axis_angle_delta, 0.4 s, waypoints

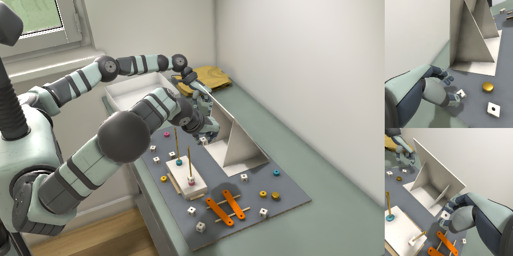R 523 -62 963, -3 25 -97, 99 13 1, 15, tips 13 24 104, 20 52 105, 5 52 105, -8 36 48. L 668 268 836, -17 -26 -95, -83 56 0, 33, tips 12 -16 105, 20 -62 105, 5 -62 105, -8 -34 56. Base. Camera 187 -862 1629, 29 76 -58, 91 -40 -7

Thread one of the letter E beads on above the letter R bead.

right position: -4.1 1.0 1.7; rotation: 0.00 -0.01 -1.00 6.5; gripper: 0.1; thumb: 0.1 0.7 -0.2; index: 0.0 -0.3 -0.1; middle: 0.0 -0.2 -0.1; ring: 0.0 0.0 0.0
left position: 0.0 0.0 -2.3; rotation: 0.17 -0.59 0.79 0.2; gripper: 3.3; thumb: 0.0 0.0 0.0; index: 0.0 0.0 0.0; middle: 0.0 0.0 0.0; ring: 0.0 0.0 0.0
base: 0.0 0.0 0.0
